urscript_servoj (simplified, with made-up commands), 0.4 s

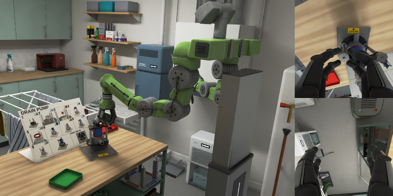R joints 27 -13 95 30 122 145 5, 465 -394 210, 0 0 -100, 0 100 0, 126, tips 18 -74 147, 18 74 147, -18 74 147, -18 -74 147. L joints 8 7 62 44 119 149 6, 565 262 181, 0 0 -100, 27 96 0, 15, tips 19 15 146, 18 -15 147, -18 -15 146, -18 15 146. Torso joints 831. Base. Camera -624 1213 759, 65 -71 -26, -73 -68 5
right: servoj([0.4740, -0.2343, 1.6577, 0.5194, 2.1354, 2.5297, 0.0903])
right: rq_move(0)
right: set_thumb([0.018, -0.074, 0.147])
right: set_index([0.018, 0.074, 0.147])
right: set_middle([-0.018, 0.074, 0.147])
right: set_ring([-0.018, -0.074, 0.147])
left: servoj([0.1320, 0.1277, 1.0806, 0.7720, 2.0700, 2.6057, 0.0994])
left: rq_move(226)
left: set_thumb([0.019, 0.015, 0.146])
left: set_index([0.018, -0.015, 0.147])
left: set_middle([-0.018, -0.015, 0.146])
left: set_ring([-0.018, 0.015, 0.146])
set_torso([0.831])
set_base([0.000, 0.000, 0.0000])

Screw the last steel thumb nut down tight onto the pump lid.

right: servoj([0.4741, -0.2378, 1.6466, 0.5293, 2.1432, 2.5196, 0.0981])
left: servoj([0.1321, 0.1516, 1.0000, 0.8460, 2.0263, 2.6583, 0.9000])
left: rq_move(225)
left: set_thumb([0.019, 0.016, 0.147])
left: set_index([0.018, -0.016, 0.146])
left: set_ring([-0.018, 0.016, 0.147])
set_torso([0.835])
set_base([0.000, 0.000, 0.0002])
